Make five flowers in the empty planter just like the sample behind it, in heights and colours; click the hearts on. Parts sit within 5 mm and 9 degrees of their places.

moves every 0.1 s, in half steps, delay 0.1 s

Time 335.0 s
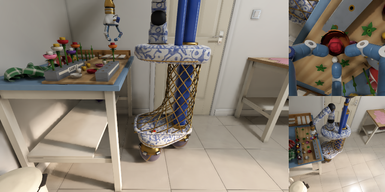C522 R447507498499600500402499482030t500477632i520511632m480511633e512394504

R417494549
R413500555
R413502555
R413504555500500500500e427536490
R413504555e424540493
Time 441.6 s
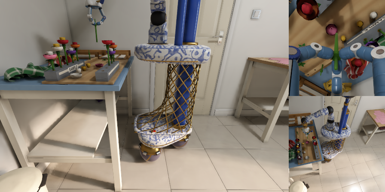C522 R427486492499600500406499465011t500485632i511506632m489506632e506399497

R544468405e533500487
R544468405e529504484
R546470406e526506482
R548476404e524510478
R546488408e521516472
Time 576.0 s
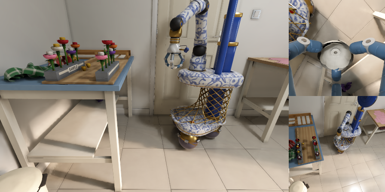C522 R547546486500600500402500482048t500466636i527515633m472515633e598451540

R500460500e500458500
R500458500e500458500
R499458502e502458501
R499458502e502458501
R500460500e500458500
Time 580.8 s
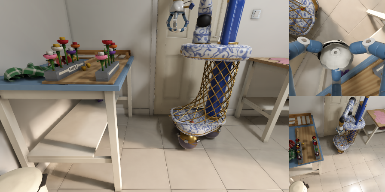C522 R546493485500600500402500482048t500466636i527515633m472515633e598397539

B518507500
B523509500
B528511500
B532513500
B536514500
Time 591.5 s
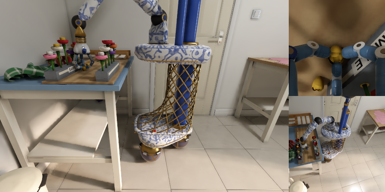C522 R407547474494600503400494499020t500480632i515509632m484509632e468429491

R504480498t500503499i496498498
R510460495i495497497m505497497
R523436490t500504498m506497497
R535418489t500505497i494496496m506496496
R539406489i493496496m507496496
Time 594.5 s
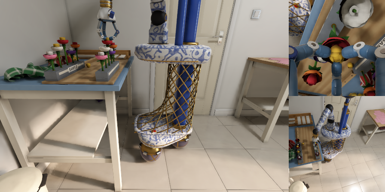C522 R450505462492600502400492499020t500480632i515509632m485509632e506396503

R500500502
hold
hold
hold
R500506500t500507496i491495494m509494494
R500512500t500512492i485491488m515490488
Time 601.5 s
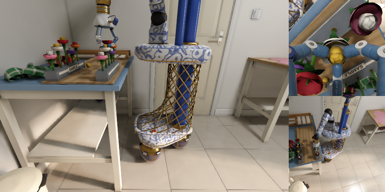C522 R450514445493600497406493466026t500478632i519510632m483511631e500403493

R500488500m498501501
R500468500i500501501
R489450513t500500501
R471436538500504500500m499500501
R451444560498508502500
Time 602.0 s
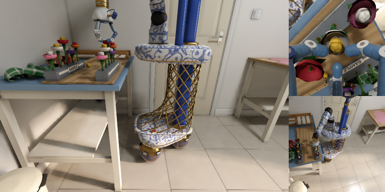C522 R448506447493600497406492466029t500477632i520511632m481512632e501401496

R438472575496512502500
R433502583496514502500
R431522585496514504500
R433532583496514504500
R433534583496514504500
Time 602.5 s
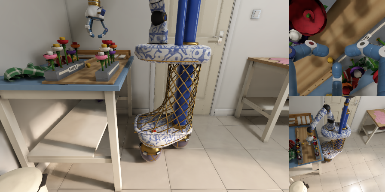C522 R431504468490599494403489478030t500477633i520511633m481512633e497398506

R433540581496516504500e459516509
R437548577496516504500e455520506
R442560571496516504500e447526508
R448574566496514506500
R455584556496514506500
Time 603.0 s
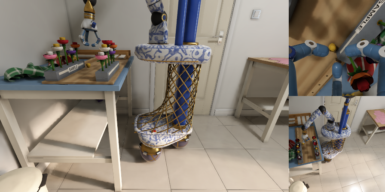C522 R414517488487599491401486492029t500477633i520511633m481512633e485403509

R464590547496512504500
R471584536498508504500
R478566526
R489540515
R496518506
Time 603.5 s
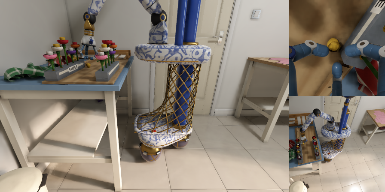C522 R406537498484598490401484500029t500477633i520511633m481512633e469414512

hold
hold
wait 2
R500498498
hold
hold
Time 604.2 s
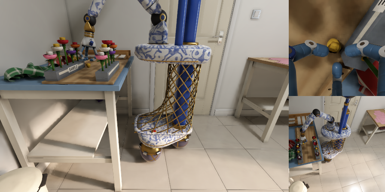C522 R405539499483598490401483500029t500477633i520511633m481512633e467415512

hold
R500516500
R500532502
R498534502
R500524502
R500516500
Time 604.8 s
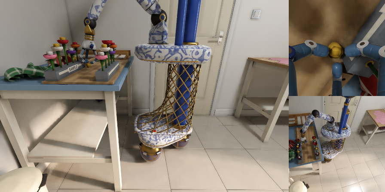C522 R405544499484598490401484500029t500477633i520511633m481512633e464418512

R502512500
hold
R500500500
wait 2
Rt500503500i497499500m502498500
Rt500505500i496498500m504497500
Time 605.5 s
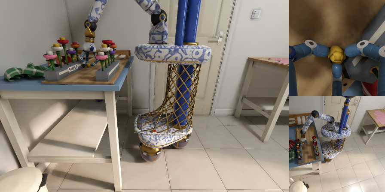C522 R405547499483598490401483500029t500477633i520511633m481512633e463420512

Rt500505500i496498500m504497500
Rt500504500i496497500m504497500
Rt500499500i499500500m501499500
Rt500501498i496498497m504498497
Rt500504497i494496495m507496495
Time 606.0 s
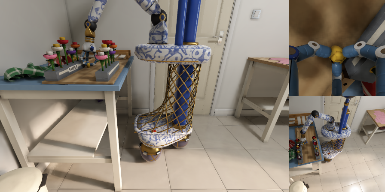C522 R405547499483598490401483500022t500481633i516510633m484509633e463420512

Rt500506496i492495494m508496494
R500496500
R502480498m507497496
R506462495i493495495
R519440486
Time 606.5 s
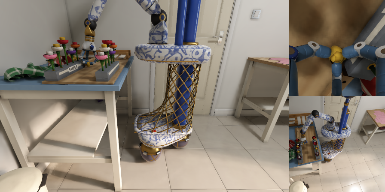C522 R405544499483598490401483500020t500481632i516509632m485509632e464419512

R530422474
R541416467
R547420462
R554424456
R560428451
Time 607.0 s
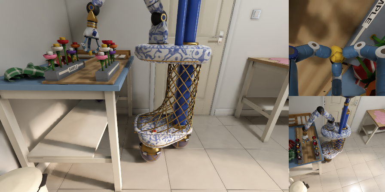C522 R414526492483598490402483500020t500481632i516509632m485509632e480406510

R562436449
R565442447
R567442445
R569442444
R569444444
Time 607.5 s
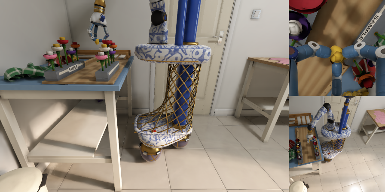C522 R433507476483598490402483500020t500481632i516509632m485509632e499395510

R567450445
R558466453
R543486465
R524502480
R507512493
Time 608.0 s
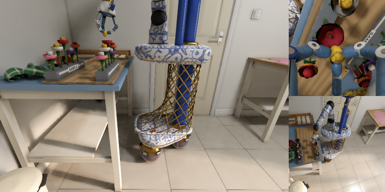C522 R448498464483598490402483500020t500481632i516509632m485509632e511391513

R500510500i493494495m506496497
hold
hold
hold
R502504496500502504500
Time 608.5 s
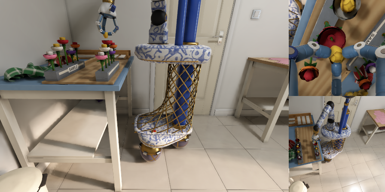C522 R448499464483598490401483500020t500481632i516509632m485508632e510392512

R507508493501500506500
R511508491501500506500
R509510491501500506500
R504516494
R502522498
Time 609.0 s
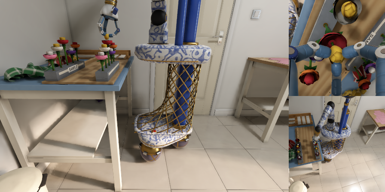C522 R450502462478597491402478500020t500481632i516509632m485508632e512392511

R500520500i494493495
R500516502
R500510502
R500502500
hold
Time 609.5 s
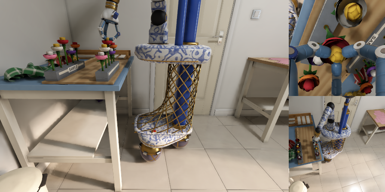C522 R450506462478597491402478500020t500481632i516508632m485508632e511393508

hold
hold
hold
hold
hold
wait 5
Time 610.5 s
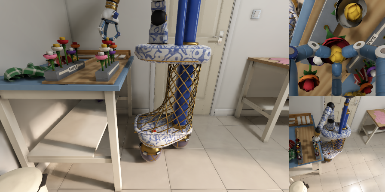C522 R450506462478597491402478500020t500481632i516508632m485508632e511393508

R500508500
R500514500t500511493i487491490m512492492
R500518500t500517488i479487481m520487484
R500520502t500520486i475485477m523485480
R498520502t500519487i475486477m525486478
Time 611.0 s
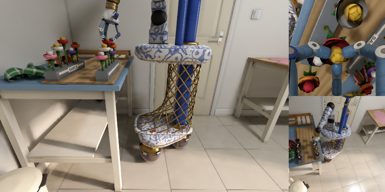C522 R450506462478597491402478500020t500482631i516508631m485509631e510393508

R498518500
R498504500
R498490500502500500500
R498488500
R500492500
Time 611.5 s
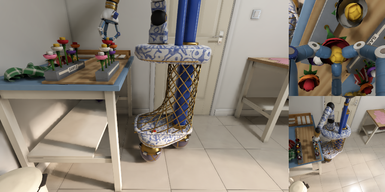C522 R450505462479597492402479500020t500482632i516508632m485508632e510393508

hold
hold
R500504500
R500510500
hold
hold
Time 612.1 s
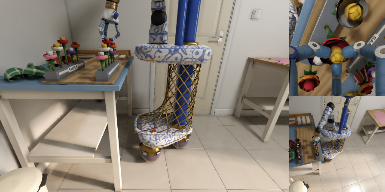C522 R450506462479597492402479500020t500482632i516509632m485508632e510393508

hold
hold
hold
R498502502
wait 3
Rt500510494i486492490m515492490
Rt500500501i499500500m501500500
Rt500499500i501500500m499500500
Rt500498500i501501500m498501500
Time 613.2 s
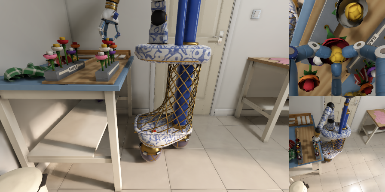C522 R450506462479597492402479500020t500481632i516508632m485508632e510393508

Rt500497500i502501500m498501500
Rt500496500i503502500m498501500
Rt500496500i503502500m497502500
Rt500496501i502501500m498501500
R500492500
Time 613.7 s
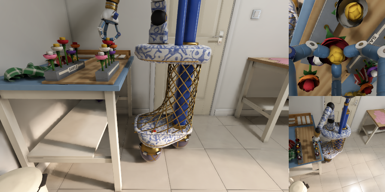C522 R450506462479597492402478500026t500478631i519510632m482510632e510393508

R500474500
R499454514
R499442538t500501500
R496450566502500496500i500501500m500501500
R496470590503500492500m499501500
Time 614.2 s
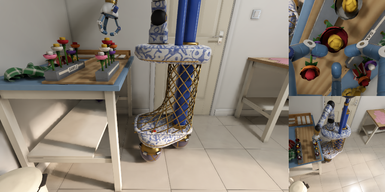C522 R450499464478597492402478500030t500475632i519511632m481510632e513390515

R496490602503502492500t500501501m499501501
R495502606505502492500
R495508606505500490500
R493510604505500490500
R493510606505500490500
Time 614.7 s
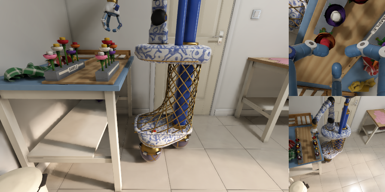C522 R449495492485599494401485500030t500477633i519512632m480511633e517387530

R495512606505500490500
R495510604505500492500
R495510606507500493500
R495510608507500491500
R493510606505502490500
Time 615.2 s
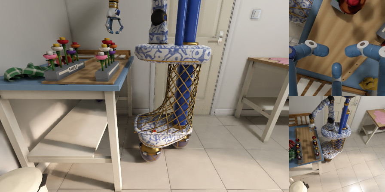C522 R448497521493600496400493499030t500477633i519512632m480511633e517387535

R493512604505500492500
R493516604504500494500e464506479
R494518592504500496500
R494520568504500498500
R499518540
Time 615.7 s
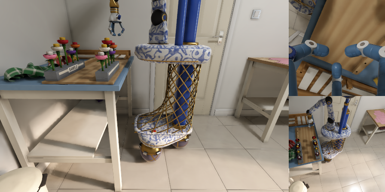C522 R447501548500600498400500499030t500477633i519512632m480511633e509389532

R499510516
R500502504
hold
hold
hold
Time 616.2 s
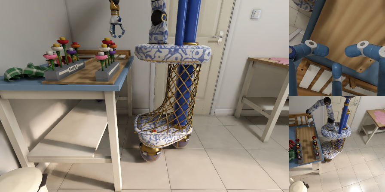C522 R447503553500600500400500499030t500477633i519512632m480511633e505389530

hold
hold
hold
hold
hold
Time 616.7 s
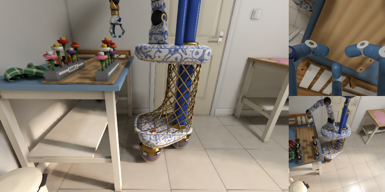C522 R447503553500600500400500499030t500477633i519512632m480511633e505389530

done
